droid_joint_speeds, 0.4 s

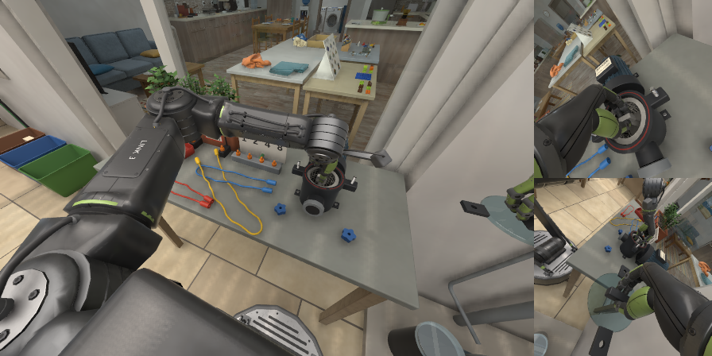R joints 97 62 -76 75 124 -98 -68, 466 -345 195, 0 -1 -100, 0 100 -1, 13, tips 15 30 124, 24 57 125, 6 59 126, -10 43 56, -22 42 51. L joints 98 25 -93 109 58 -84 86, 497 31 108, 3 0 -100, -100 1 -3, 7, tips 15 -36 124, 24 -58 125, 6 -59 125, -10 -43 56, -22 -42 51. Torso joints 312. Base. Head 24 46. Camera 96 31 481, 63 28 -72, 41 -91 0

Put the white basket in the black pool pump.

[0.00, 0.00, 0.00, 0.00, 0.00, 0.00, 0.00, 1.00, 0.000, 0.000, 0.000, 0.000, 0.000, 0.000, 0.000, 0.000, 0.000, 0.000, 0.000, 0.000, 0.000, 0.000, 0.000, -0.01, 0.01, 0.00, 0.05, -0.01, -0.02, 0.03, 0.82, -0.005, 0.045, 0.010, 0.004, -0.033, 0.008, 0.000, -0.027, 0.005, 0.000, 0.000, 0.000, 0.000, 0.000, 0.000, 0.000, 0.000, 0.000, 0.000, 0.00, 0.00]
